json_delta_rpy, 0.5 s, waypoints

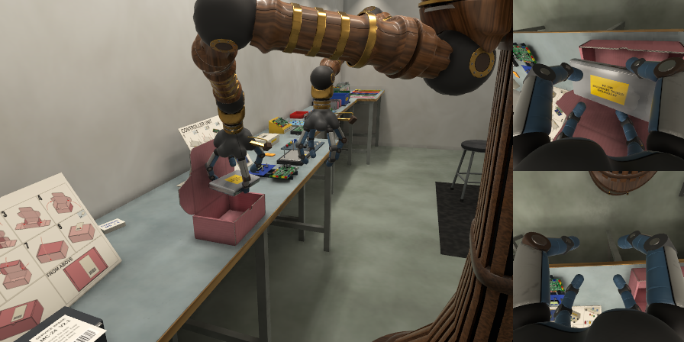R 481 -180 987, 1 0 -100, 70 71 0, 100, tips 0 -60 178, 60 0 179, 0 60 179, -60 0 179. L 683 78 987, 19 -38 -90, -68 61 -40, 110, tips 0 77 179, 51 0 177, 0 -52 177, -74 -4 179. Base. Camera 98 1080 1362, 44 -85 -31, -89 -45 -4

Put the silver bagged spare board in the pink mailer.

{"right": {"position": {"x": 1.1, "y": -1.9, "z": -0.9}, "thumb": {"thumb_x": 0.0, "thumb_y": -0.3, "thumb_z": 0.1}, "index": {"index_x": 0.0, "index_y": 0.0, "index_z": -0.7}, "middle": {"middle_x": 0.0, "middle_y": 0.4, "middle_z": 0.1}, "ring": {"ring_x": 0.4, "ring_y": 0.0, "ring_z": -0.7}}, "left": {"position": {"x": 15.9, "y": -8.2, "z": -49.9}, "rotation": {"roll": 21.7, "pitch": 3.0, "yaw": 5.6}, "grip": 0.49, "thumb": {"thumb_x": 1.0, "thumb_y": -11.5, "thumb_z": 0.1}, "index": {"index_x": -0.1, "index_y": 0.0, "index_z": 0.1}, "middle": {"middle_x": 0.0, "middle_y": 0.1, "middle_z": 0.1}, "ring": {"ring_x": 16.0, "ring_y": 13.1, "ring_z": -1.8}}}
